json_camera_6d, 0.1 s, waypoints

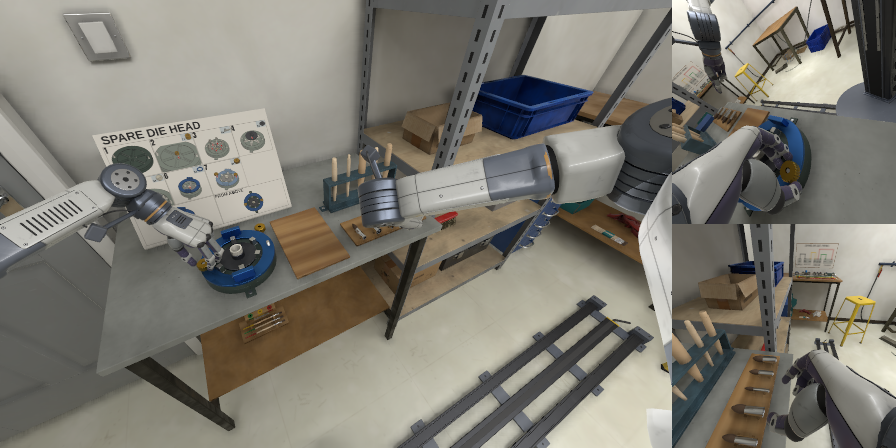R 135 -25 629, -18 23 96, 95 -21 22, 28, tips 15 17 124, 15 77 125, 6 44 74, -10 40 66, -21 39 59. L -316 89 608, 0 73 68, -99 -10 11, 29, tips 20 -23 124, 25 -69 126, 5 -66 125, -11 -43 56, -22 -42 51. Base. Head 0 43. Camera 1381, 0 -73 -68
{"right": {"position": [0.135, -0.025, 0.629], "rotation": [-0.248, -0.952, 0.179, 0.953, -0.207, 0.223], "gripper": 0.028, "thumb": [0.015, 0.017, 0.124], "index": [0.015, 0.077, 0.125], "middle": [0.006, 0.044, 0.074], "ring": [-0.010, 0.040, 0.066], "little": [-0.021, 0.039, 0.059]}, "left": {"position": [-0.316, 0.089, 0.608], "rotation": [-0.144, 0.676, -0.723, -0.990, -0.096, 0.107], "gripper": 0.029, "thumb": [0.020, -0.023, 0.124], "index": [0.025, -0.069, 0.126], "middle": [0.005, -0.066, 0.125], "ring": [-0.011, -0.043, 0.056], "little": [-0.022, -0.042, 0.051]}, "base": [0.000, 0.000, 0.000], "head": [-0.001, 0.752]}

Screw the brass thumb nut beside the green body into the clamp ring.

{"right": {"position": [0.135, -0.025, 0.629], "rotation": [-0.239, -0.953, 0.184, 0.956, -0.198, 0.215], "gripper": 0.028, "thumb": [0.015, 0.017, 0.124], "index": [0.015, 0.077, 0.125], "middle": [0.006, 0.044, 0.073], "ring": [-0.010, 0.040, 0.066], "little": [-0.021, 0.039, 0.059]}, "left": {"position": [-0.316, 0.089, 0.607], "rotation": [-0.147, 0.676, -0.722, -0.989, -0.099, 0.109], "gripper": 0.036, "thumb": [0.016, -0.021, 0.124], "index": [0.024, -0.072, 0.125], "middle": [0.006, -0.073, 0.125], "ring": [-0.010, -0.041, 0.063], "little": [-0.021, -0.040, 0.057]}, "base": [0.000, 0.000, 0.000], "head": [-0.003, 0.751]}
